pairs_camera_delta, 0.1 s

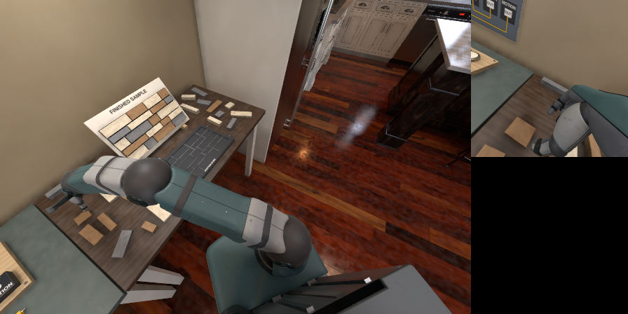R -620 186 702, -17 76 63, -81 -47 35, 34, tips 15 13 124, 15 81 126, 6 43 74. Base. Camera 1573, 0 -60 -80

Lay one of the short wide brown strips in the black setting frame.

position x=-8 y=+23 z=+8 rotation rx=-0.8 ry=-0.5 rz=+0.6 grip=-1 thumb thumb_x=+0 thumb_y=+0 thumb_z=+0 index index_x=+0 index_y=+0 index_z=+0 middle middle_x=+0 middle_y=+0 middle_z=+0 | base forward=+0 left=+0 turn_left=+0.0
